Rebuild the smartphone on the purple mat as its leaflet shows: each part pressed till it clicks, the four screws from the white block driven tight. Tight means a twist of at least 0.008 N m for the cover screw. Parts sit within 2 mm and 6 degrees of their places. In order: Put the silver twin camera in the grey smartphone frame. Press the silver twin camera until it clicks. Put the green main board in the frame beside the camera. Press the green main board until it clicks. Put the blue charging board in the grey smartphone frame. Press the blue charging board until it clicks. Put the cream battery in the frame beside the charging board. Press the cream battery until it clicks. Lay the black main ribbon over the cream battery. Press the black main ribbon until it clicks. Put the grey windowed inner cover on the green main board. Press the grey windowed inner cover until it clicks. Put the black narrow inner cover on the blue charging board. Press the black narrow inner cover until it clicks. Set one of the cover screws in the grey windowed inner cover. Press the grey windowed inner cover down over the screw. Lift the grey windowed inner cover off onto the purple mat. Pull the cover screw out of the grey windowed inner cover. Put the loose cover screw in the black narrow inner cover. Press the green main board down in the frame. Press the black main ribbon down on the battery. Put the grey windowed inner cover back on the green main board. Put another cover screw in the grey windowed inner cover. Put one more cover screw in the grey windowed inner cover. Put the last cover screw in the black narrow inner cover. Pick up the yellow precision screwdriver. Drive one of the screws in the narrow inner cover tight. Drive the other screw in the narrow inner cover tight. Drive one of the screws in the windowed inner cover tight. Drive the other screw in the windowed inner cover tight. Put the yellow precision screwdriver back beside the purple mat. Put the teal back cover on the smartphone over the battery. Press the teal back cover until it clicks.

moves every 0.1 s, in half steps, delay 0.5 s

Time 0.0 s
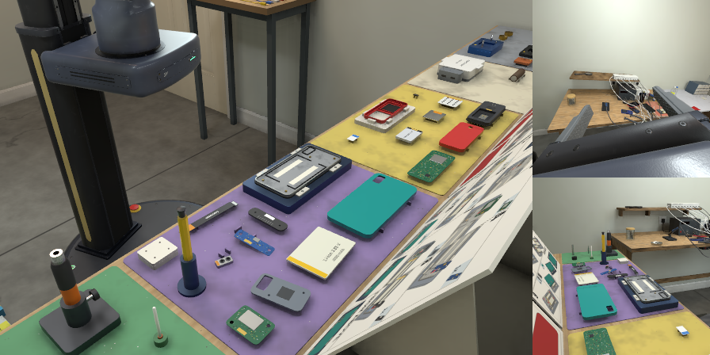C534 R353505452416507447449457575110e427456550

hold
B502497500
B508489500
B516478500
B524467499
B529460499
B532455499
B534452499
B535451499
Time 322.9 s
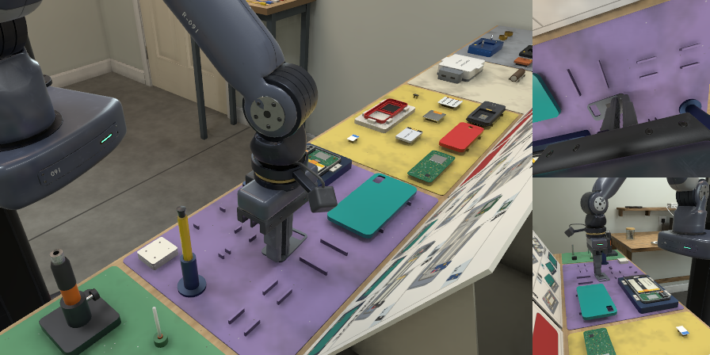C534 R504612372499600501438500422008e458485391

R497498499500500500495
hold
R498500501
hold
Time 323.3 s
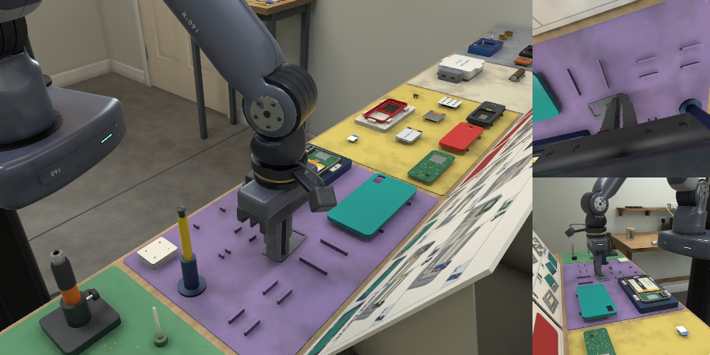C534 R504612372499600501438500422011e458485391

hold
hold
hold
hold
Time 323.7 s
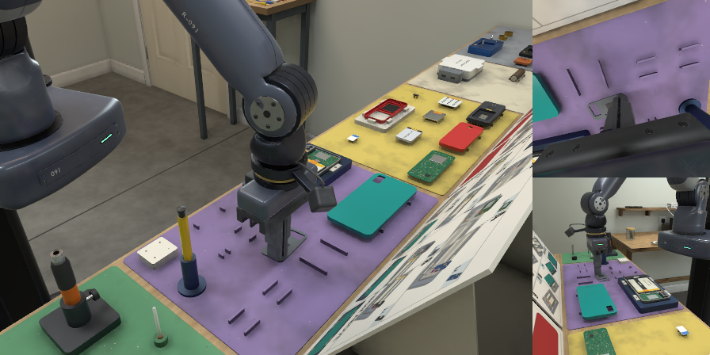C534 R504612372499600501438500422002e458485391

hold
hold
hold
R497498499499500498507
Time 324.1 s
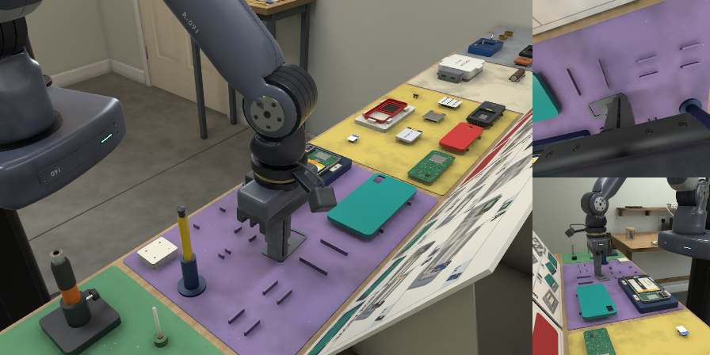C534 R504612372499600501438500422002e458485391

hold
hold
hold
hold
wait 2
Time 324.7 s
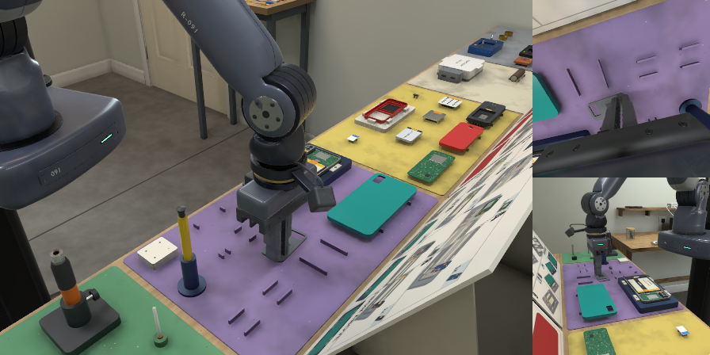C534 R504612372500600500438500422009e458485391

hold
hold
hold
hold
hold
R500498500
hold
hold
hold
R498498501500500500497
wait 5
R497496499
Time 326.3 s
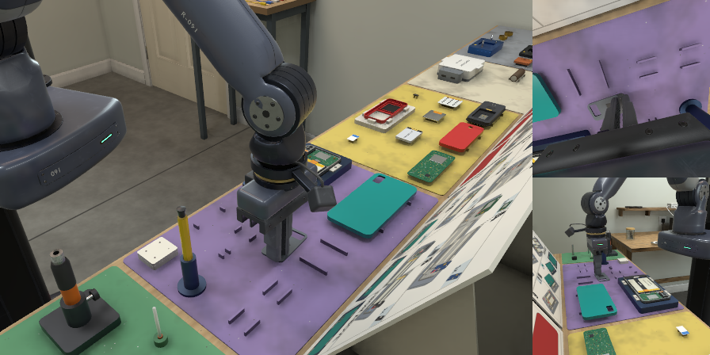C534 R504612372499600500438500422003e458485391

R497492499
R498488501
R498488501
hold
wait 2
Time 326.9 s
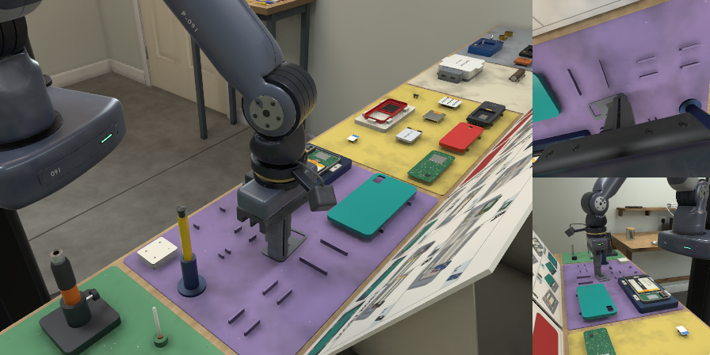C534 R504611372499600500438500422002e458484391

hold
hold
R495494516500496500500
R492490539500494500500
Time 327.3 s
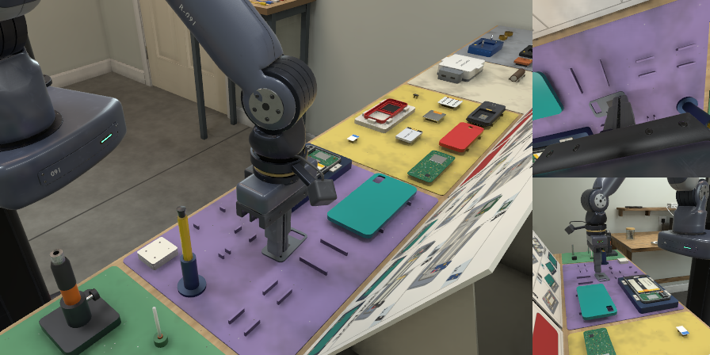C534 R504609372499600500438500422002e457483392

R487484568500490500500
R481480590500486500500
R478480604500484500500
R477482609500484500500
R478486604502484499500
R480492593502486499500
R486496566503490501500
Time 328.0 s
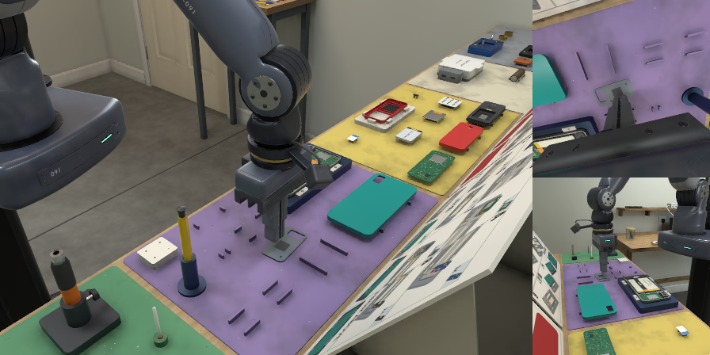C534 R502608380499600500441500419002e456480396

R492498539501494502500
R497500516
R497500505502500499500
hold
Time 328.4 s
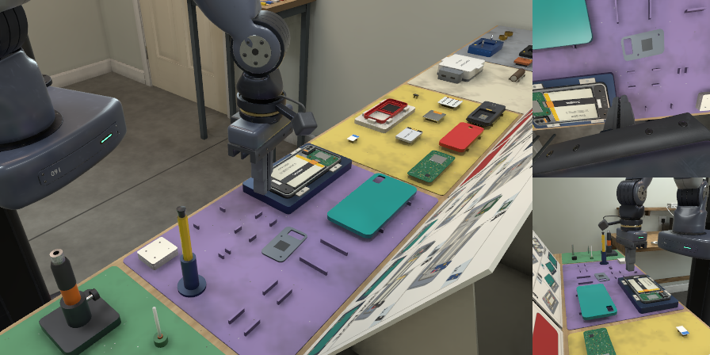C534 R498604404500600500452500412002e453474410

hold
hold
hold
hold
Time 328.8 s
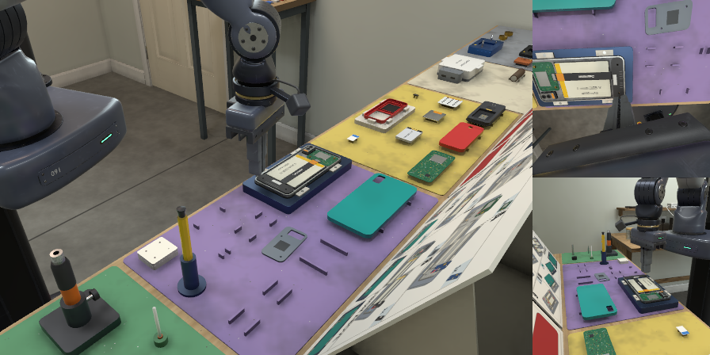C534 R496604414499600500457499410002e452473416

R499500498
R501502497
R503504497
R505504496
R503504497
R501502497
hold
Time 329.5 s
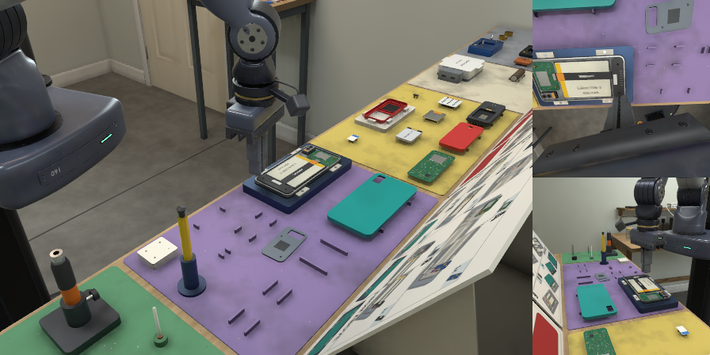C534 R496604414499600501456500410002e452473416

hold
hold
hold
hold
